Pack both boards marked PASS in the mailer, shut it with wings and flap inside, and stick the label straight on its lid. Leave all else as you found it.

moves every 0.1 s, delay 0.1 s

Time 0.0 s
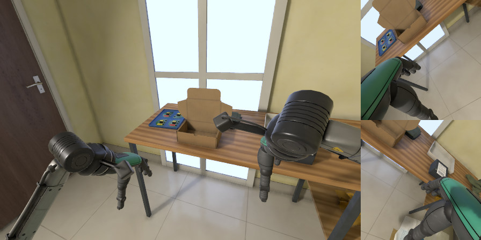C527 R544574321500600501543499590096t515488623i521606624m504606625r487607622l472604602e600550249 L463592331500600499456499410096t515512623i521394624m504394625r487393622l472396602e407599266 E526519

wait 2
R498501499499500502500
R494504498499500506500
R490506496498500509500
R487508494496501513500e503506496
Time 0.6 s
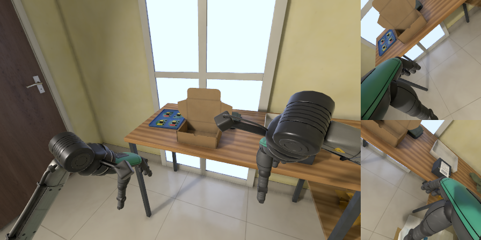C527 R542576320495600499543503590096t515488623i521606624m504606625r487607622l472604602e601551249 L463592331500600499456499410096t515512623i521394624m504394625r487393622l472396602e407599266 E526519

R483509492495501517500e504507494
R479509490494502521500e504511493
R475507488493503524500e504513492
R472505486491504528500e504515490
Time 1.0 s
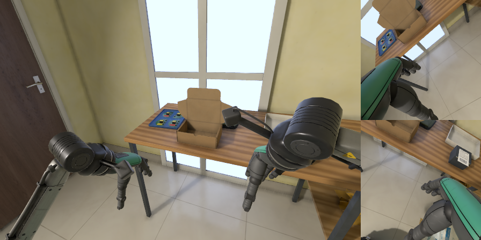C527 R533579316468594492542522588096t515488623i521606624m504606625r487607622l472604602e602555247 L463592331500600499456499410096t515512623i521394624m504394625r487393622l472396602e407599266 E526519

R470500484489505531500e504516488
R469494483487507534500e505518487
R470487482485509537500e505519485
R472480483482511540500e505520482
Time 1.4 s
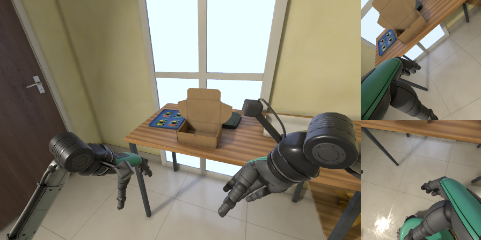C527 R518577309427566483531554578096t515488623i521606624m504606625r487607622l472604602e603561242 L463592331500600499456499410096t515512623i521394624m504394625r487393622l472396602e407599266 E526519

R477472486478512543500e504520481
R484465489475514544500e504521479
R493459493472515545500e504521477
R503456499469516547500e504520475
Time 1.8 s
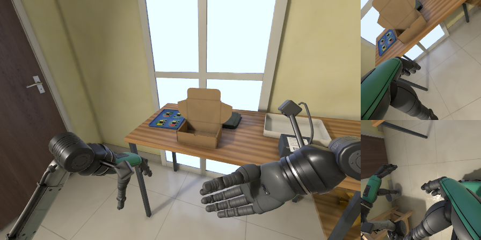C527 R508559303401495491491589546096t515488623i521606624m504606625r487607622l472604602e606572232 L463592331500600499456499410096t515512623i521394624m504394625r487393622l472396602e407599266 E526519

R516455506465516548500e503519473
R529458511462516549500e502518471
R540464517460515550500e501517470
R551474522458514551500e500516469
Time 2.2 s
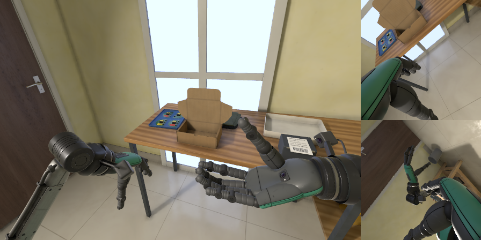C527 R517541308424441527441580510096t515488623i521606624m504606625r487607622l472604602e607578223 L463592331500600499456499410096t515512623i521394624m504394625r487393622l472396602e407599266 E526519

R560485524457513551500e500514468
R565500524456512551500e499512468
R568514523455511552500e499511468
R568528519456510553500e498508468
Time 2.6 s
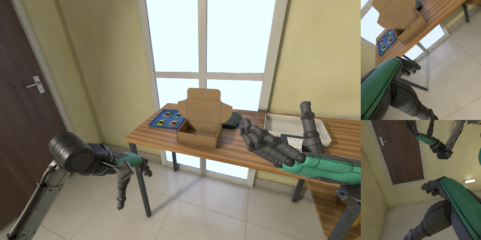C527 R546537320483441579402516491096t515488623i521606624m504606625r487607622l472604602e607583210 L463592331500600499456499410096t515512623i521394624m504394625r487393622l472396602e407599265 E526519

R563541513456510552500
R556551506457509551500
R548559498458509551500
R540564490459510551500
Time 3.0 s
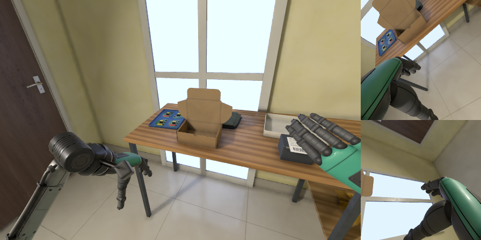C527 R573558326518506598420443518096t515488623i521606624m504606625r487607622l472604602e607584196 L463592332500600499456499410096t515512623i521394624m504394625r487393622l472396602e407599266 E526519

R532562482460512547500e498498474
R527550478463514536500
R524534476468516525500
R521523474473516517500
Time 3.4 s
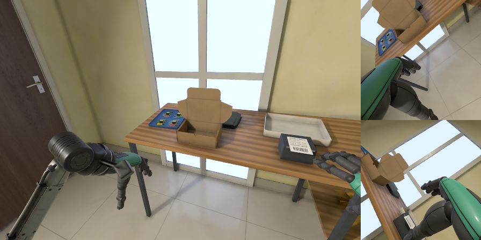C527 R587583317510567574470432566096t515488623i521606624m504606625r487607622l472604602e608582185 L463592331500600499456499410096t515512623i521394624m504394625r487393622l472396602e407599266 E526519

R518519472476516514500
R516515471477517512500
R514513470479516510500
R512511470481515509500
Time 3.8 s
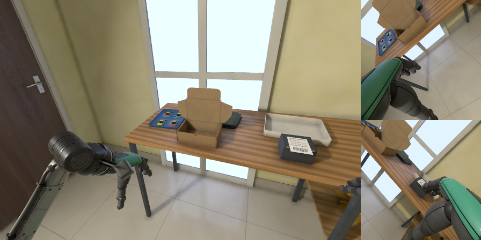C527 R595593302507591540505460591096t515488623i521606624m504606625r487607622l472604602e609576179 L463592331500600499456499410096t515512623i521394624m504394625r487393622l472396602e407599266 E526519

R510508471483515507500
R508506472484514506500e502493497
R507505474486513505500
R506503476488512503500
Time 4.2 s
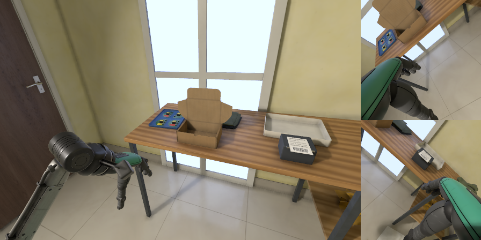C527 R598597289502599517528483595096t515488623i521606624m504606625r487607622l472604602e610573177 L463592332500600499456499410096t515512623i521394624m504394625r487393622l472396602e407599266 E526519

R505502479489510502500
R504501482491508502500
R503500485493507501500
R502500489495505501500
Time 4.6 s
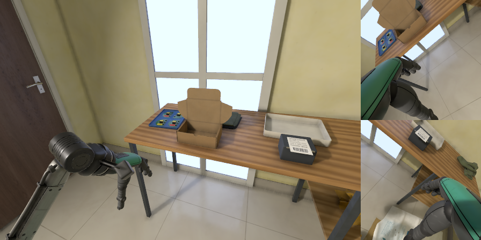C527 R600598281501600505540496592096t515488623i521606624m504606625r487607622l472604602e611570176 L463592331500600499456499410096t515512623i521394624m504394625r487393622l472396602e407599266 E526519

R501500493496503501500
R501500496
hold
hold
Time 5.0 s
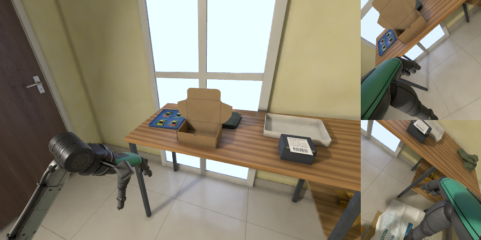C527 R600598278500600500543500590096t515488623i521606624m504606625r487607622l472604602e612569175 L463592331500600499456499410096t515512623i521394624m504394625r487393622l472396602e407599266 E526519

hold
B501501500
B502501500
hold
B501501500
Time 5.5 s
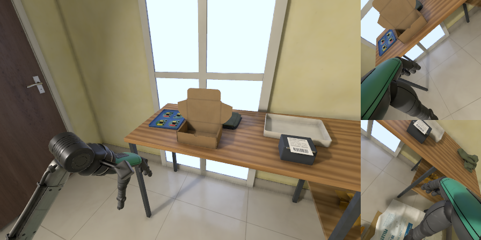C527 R600598278500600500543500590096t515488623i521606624m504606625r487607622l472604602e612569175 L464592331500600499456499410096t515512623i521394624m504394625r487393622l472396602e407599265 E526519

hold
B501501499
B502502499
B503503500
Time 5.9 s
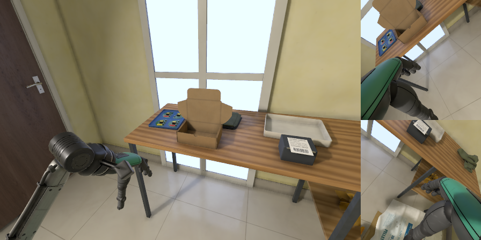C527 R600598279500600500543500590096t515488623i521606624m504606625r487607622l472604602e612569176 L463592332500600500456500410096t515512623i521394624m504394625r487393622l472396602e407599266 E526519

B504503500
B505503499
B505504499
B505505499
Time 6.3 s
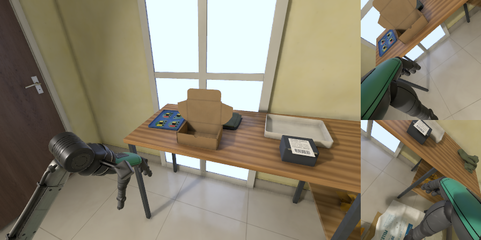C527 R600598279500600500543500590096t515488623i521606624m504606625r487607622l472604602e612569175 L463592331500600499456499410096t515512623i521394624m504394625r487393622l472396602e407599265 E526519

B506505499
B507505499
B507505499
B507506499
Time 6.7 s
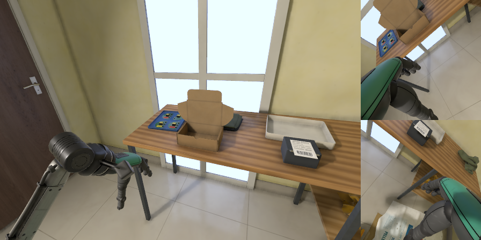C527 R600598279500600500543500590096t515488623i521606624m504606625r487607622l472604602e612569175 L463592332500600499456499410096t515512623i521394624m504394625r487393622l472396602e407599265 E526519

B507506499
B508507499
B508507499
B508507499
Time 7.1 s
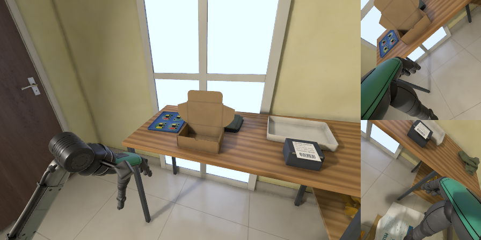C527 R600598279500600500543500590096t515488623i521606624m504606625r487607622l472604602e612569176 L463592332500600499456499410096t515512623i521394624m504394625r487393622l472396602e407599266 E526519

B509506499
L500499499 B509507499
B508507499
B508507499
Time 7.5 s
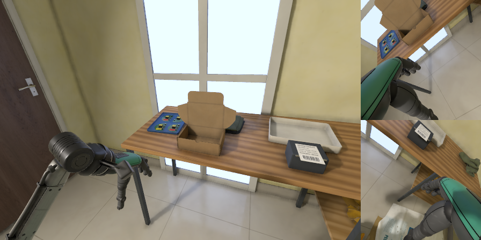C527 R600598278500600500543500590096t515488623i521606624m504606625r487607622l472604602e612569175 L463592331500600499456499410096t515512623i521394624m504394625r487393622l472396602e407599265 E526519

B508506499
B508506499
B508506499
B507506499
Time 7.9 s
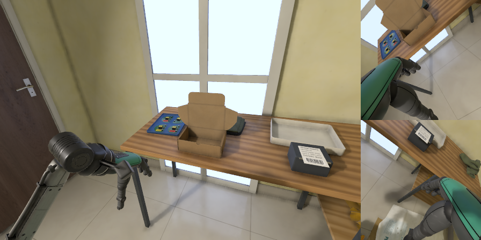C527 R600598279500600500543500590096t515488623i521606624m504606625r487607622l472604602e612569175 L463592331500600499456499410096t515512623i521394624m504394625r487393622l472396602e407599265 E526519

B506505499
B506505499
B506505499
B505504499
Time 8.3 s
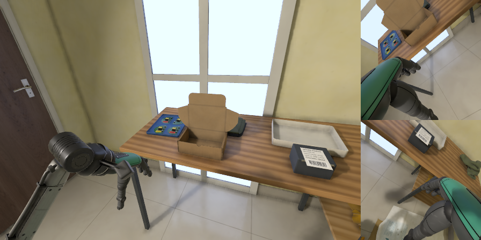C527 R600598279500600500543500590096t515488623i521606624m504606625r487607622l472604602e612569175 L463592331500600499456499410096t515512623i521394624m504394625r487393622l472396602e407599265 E526519

B505504499
B504503499
B503503500
B503502500
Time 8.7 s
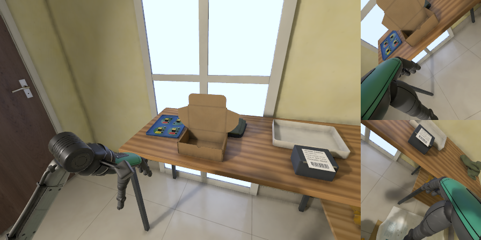C527 R600598278500600500543500590096t515488623i521606624m504606625r487607622l472604602e612569175 L463592331500600499456499410096t515512623i521394624m504394625r487393622l472396602e407599265 E526519

hold
B501501500
hold
hold
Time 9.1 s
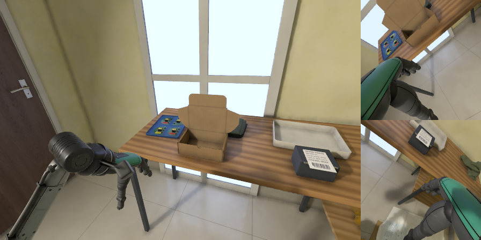C527 R600598279500600500543500590096t515488623i521606624m504606625r487607622l472604602e612569175 L463592331500600499456499410096t515512623i521394624m504394625r487393622l472396602e407599266 E526519

hold
hold
hold
hold
hold
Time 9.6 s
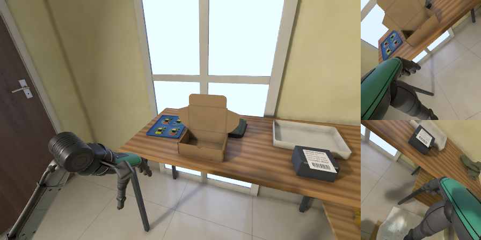C527 R600598279500600500543500590096t515488623i521606624m504606625r487607622l472604602e612569175 L463592331500600499456499410096t515512623i521394624m504394625r487393622l472396602e407599266 E526519

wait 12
E498503
E484522
E463551
E442580
E432594
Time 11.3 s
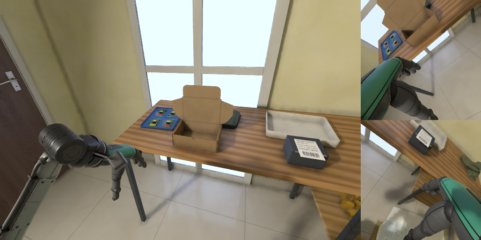C532 R597596285500600500538500593096t515488623i521606624m504606625r487607622l472604602e615567183 L457590330500600499461499408096t515512623i521394624m504394625r487393622l472396602e405597261 E522524

E437587
E458559
hold
hold
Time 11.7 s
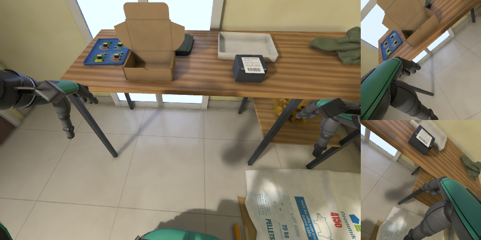C553 R579588312500600500512500599096t515488623i521606624m504606625r487607622l472604602e622559218 L432582319500600499487499401096t515512623i521394624m504394625r487393622l472396602e400589238 E507545

hold
hold
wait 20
B501500501
B501500503
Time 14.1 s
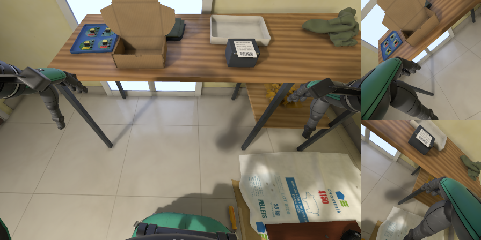C556 R576588315500600500509500600096t515488623i521606624m504606625r487607622l472604602e623558222 L430582317500600499490499401096t515512623i521394624m504394625r487393622l472396602e399588236 E506547

B502499505
B502499506
B503499508
B504499510
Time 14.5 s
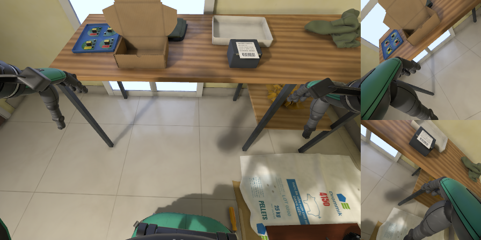C556 R576588315500600500509500600096t515488623i521606624m504606625r487607622l472604602e623558223 L430582317500600499490499401096t515512623i521394624m504394625r487393622l472396602e399588236 E506547

B504498511
B504498512
B505498513
B506498514
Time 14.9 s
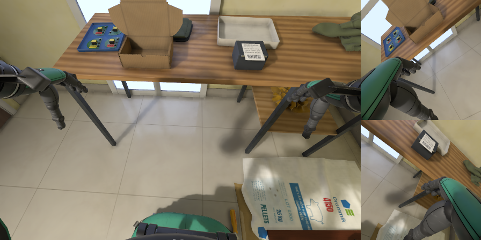C556 R576588315500600500509500600096t515488623i521606624m504606625r487607622l472604602e623558223 L430582317500600499490499401096t515512623i521394624m504394625r487393622l472396602e399588236 E506547

B506498515
B506498516
B506497516
B506497517
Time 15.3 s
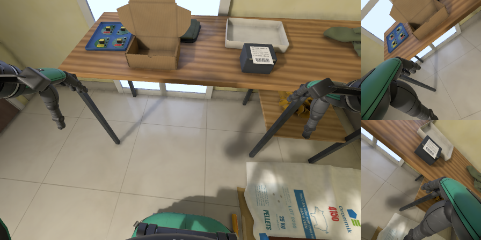C556 R576588315500600500509500600096t515488623i521606624m504606625r487607622l472604602e623558223 L430582317500600499490499401096t515512623i521394624m504394625r487393622l472396602e400588236 E506547

B507498518
B507498518
B507497517
B507497517
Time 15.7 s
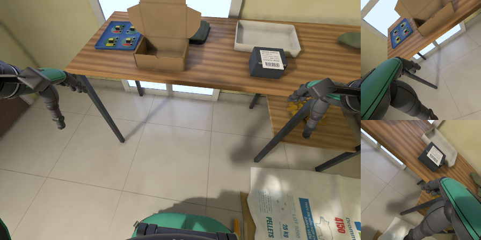C556 R576588315500600500509500600096t515488623i521606624m504606625r487607622l472604602e623558223 L430582317500600499490499401096t515512623i521394624m504394625r487393622l472396602e400588236 E506547

B507498517
B506498517
B506498516
B506498515
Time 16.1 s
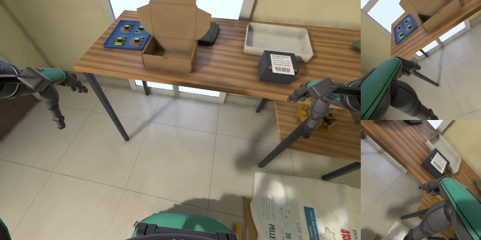C556 R576588315500600500509500600096t515488623i521606624m504606625r487607622l472604602e623558222 L430582317500600499490499401096t515512623i521394624m504394625r487393622l472396602e399588236 E506547

B505498514
B505498513
B505498512
B504498511
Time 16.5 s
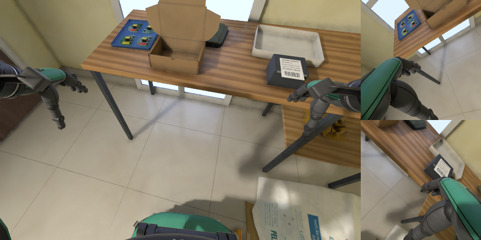C556 R576588315500600500509500600096t515488623i521606624m504606625r487607622l472604602e623558222 L430582317500600499490499401096t515512623i521394624m504394625r487393622l472396602e399588236 E506547

B503498509
B503499507
B502499506
B502499505
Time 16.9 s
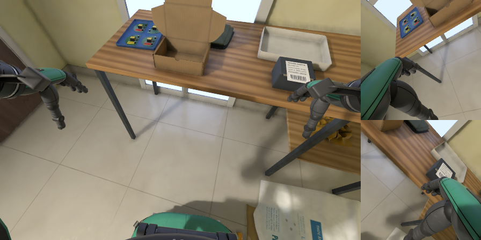C556 R576588315500600500509500600096t515488623i521606624m504606625r487607622l472604602e623558222 L430582317500600499490499401096t515512623i521394624m504394625r487393622l472396602e399588236 E506547

B501500503
hold
hold
hold
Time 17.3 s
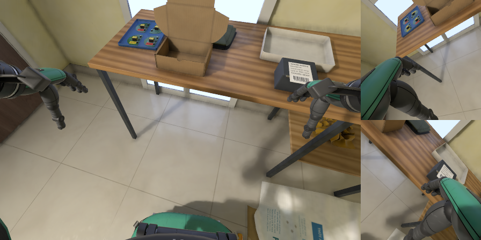C556 R576588315500600500509500600096t515488623i521606624m504606625r487607622l472604602e623558222 L430582317500600499490499401096t515512623i521394624m504394625r487393622l472396602e400588236 E506547

hold
hold
hold
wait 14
B500502504
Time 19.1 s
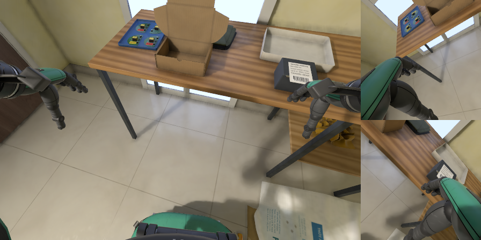C556 R576588315500600500509500600096t515488623i521606624m504606625r487607622l472604602e623558222 L430582317500600499490499401096t515512623i521394624m504394625r487393622l472396602e399588236 E506547

B501509517
B501519534
B501528549
B501532556
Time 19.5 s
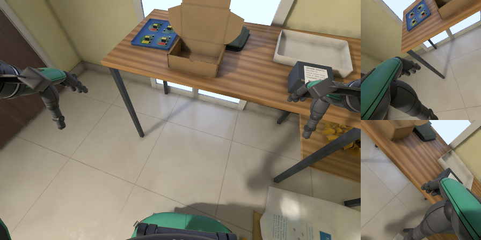C556 R576588315499600500509500600096t515488623i521606624m504606625r487607622l472604602e623558220 L429581317499600499490499401096t515512623i521394624m504394625r487393622l472396602e400588238 E506547

B501532555
B501526547
B501517533
B501508515
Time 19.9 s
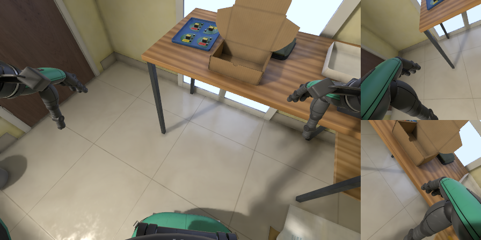C556 R577587315500600500509500600096t515488623i521606624m504606625r487607622l472604602e625558220 L430582317501600499490499401096t515512623i521394624m504394625r487393622l472396602e402588237 E506547

B504510503
B510520499
B516533499
B521543499
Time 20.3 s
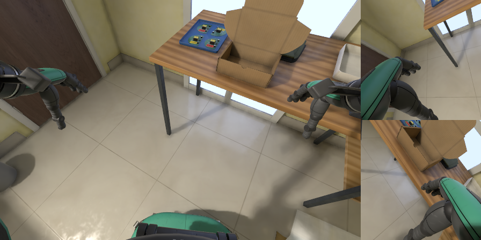C555 R576588315499600500509500600096t515488623i521606624m504606625r487607622l472604602e622558222 L429581318499600500490500401096t515512623i521394624m504394625r487393622l472396602e399588236 E506547

B524549499
B526552499
B525551500
B523546500
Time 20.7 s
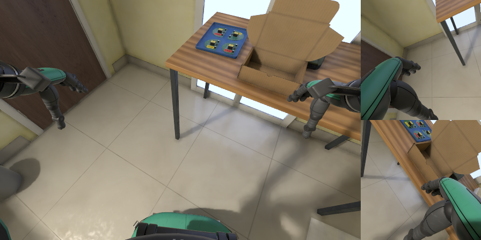C556 R576588315500600500509500600096t515488623i521606624m504606625r487607622l472604602e623558222 L430582317500600499490499401096t515512623i521394624m504394625r487393622l472396602e400588236 E506547

B519538500
B514528499
B507515500
B504504498
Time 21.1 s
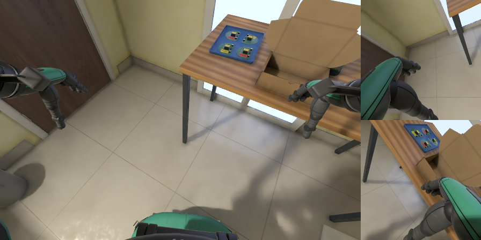C556 R577587315500600499509501600096t515488623i521606624m504606625r487607622l472604602e625558221 L430582317501600499490499401096t515512623i521394624m504394625r487393622l472396602e402588235 E506547

B506498492
B512496484
B519494476
B525491468
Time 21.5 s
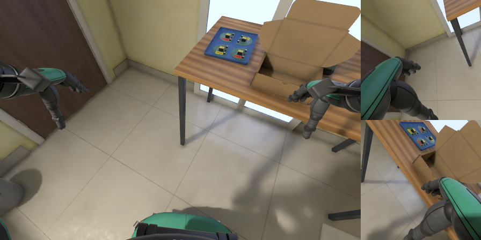C555 R576587315500600500509500600096t515488623i521606624m504606625r487607622l472604602e623558223 L430581318500600500490500401096t515512623i521394624m504394625r487393622l472396602e400588237 E506547

B529489462
B533487456
B537485451
B540484448
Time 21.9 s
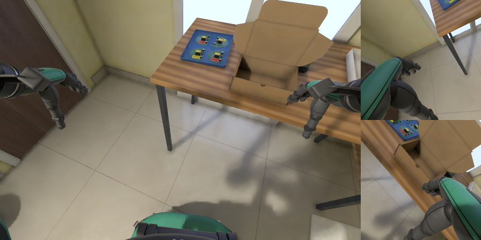C556 R576587315500600500509500600096t515488623i521606624m504606625r487607622l472604602e623558223 L430582317500600500490500401096t515512623i521394624m504394625r487393622l472396602e400588237 E506547

B542484446
B543484444
B542484444
B541484445
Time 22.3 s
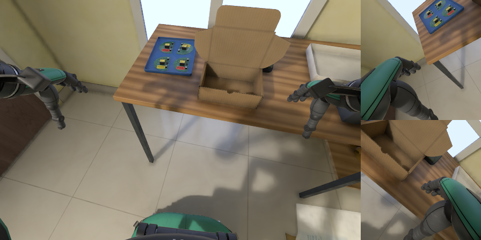C556 R576588315500600500509500600096t515488623i521606624m504606625r487607622l472604602e622558222 L430582317500600499490499401096t515512623i521394624m504394625r487393622l472396602e398588231 E506547

B540484447
B538486451
B534488456
B529489462
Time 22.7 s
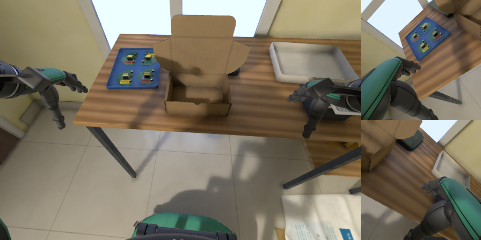C556 R576588315500600500509500600096t515488623i521606624m504606625r487607622l472604602e622558221 L430582317500600499490499401096t515512623i521394624m504394625r487393622l472396602e399588236 E506547

B524491469
B518494476
B512496484
B506498492
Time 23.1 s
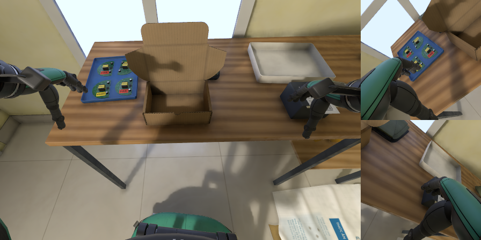C556 R576588315500600500509500600096t515488623i521606624m504606625r487607622l472604602e622558222 L429582317500600499490499401096t515512623i521394624m504394625r487393622l472396602e399588235 E506547

hold
hold
hold
hold
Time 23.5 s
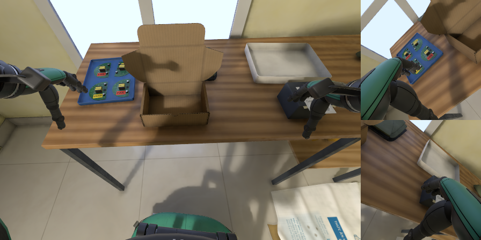C556 R576588315500600500509500600096t515488623i521606624m504606625r487607622l472604602e623558222 L430582317500600499490500401096t515512623i521394624m504394625r487393622l472396602e400588236 E506547

hold
hold
Li501500500r500513502l500503502
Li502500500m501500500r501546492l502524507
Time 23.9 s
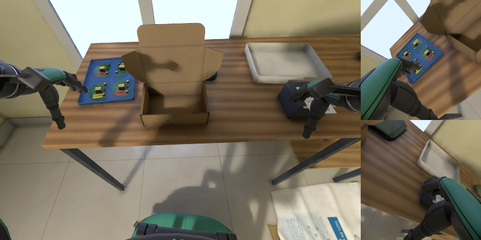C556 R576588315500600500509500600096t515488623i521606624m504606625r487607622l472604602e623558222 L430582317500600499490499401096t515512623i521394624m504394625r487396622l472396603e399588236 E506547

Lm502500500r502561468l506556494
Li502500500r502550450l507561465
Lr501520456l504538454
Lr501504475l501510464
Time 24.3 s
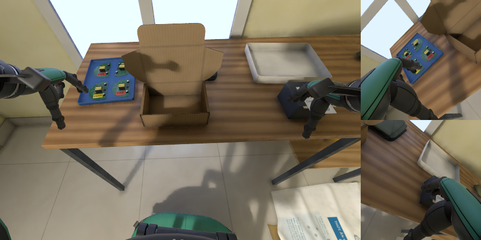C556 R576588315500600500509500600096t515488623i521606624m504606625r487607622l472604602e623558222 L430582317500600499490499401096t515512623i523395624m506394625r490459583l478459585e399588236 E506547

Ll500500488
Lt500499500i500503501m500501500r501501496l501499495
L498504508500499500500t500494501i500510501m500507500
L495509520500497500500t500489501i500514501m500512500r500500499
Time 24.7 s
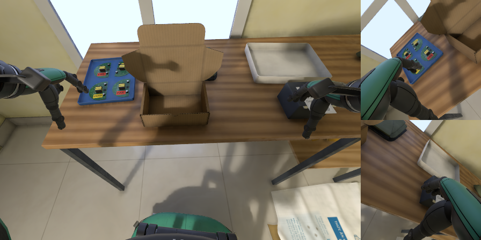C556 R576588315500600500509500600096t515488623i521606624m504606625r487607622l472604602e623558222 L430582318500600499490499401096t515511623i524396625m506394625r490460567l479461561e399588236 E506547

L492515532501495500500t500485501i500512500m500512500
L491519541501494500500t500487500i500510500m500512500
L490521545501494500500t500488500i500511500m500512500
L490521546502493500500t500487500i500511500m500512500
